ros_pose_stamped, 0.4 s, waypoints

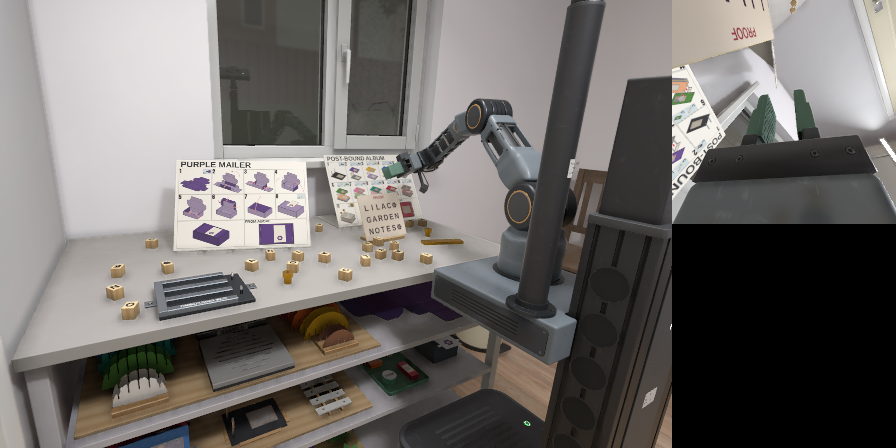R 593 36 969, 3 97 -26, -90 14 42, 26. Base. Camera -448 830 1119, 84 -47 -26, -48 -88 3
pose: {position: {x: 0.5933, y: 0.0362, z: 0.9693}, orientation: {x: -0.411, y: 0.677, z: 0.511, w: 0.334}}
gripper: {position: 0.0256}
base: {forward: 0.0000, left: 0.0000, turn_left: 0.000}

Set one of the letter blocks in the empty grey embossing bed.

pose: {position: {x: 0.6172, y: 0.1141, z: 0.9964}, orientation: {x: -0.429, y: 0.758, z: 0.404, w: 0.281}}
base: {forward: 0.0001, left: 0.0000, turn_left: 0.000}
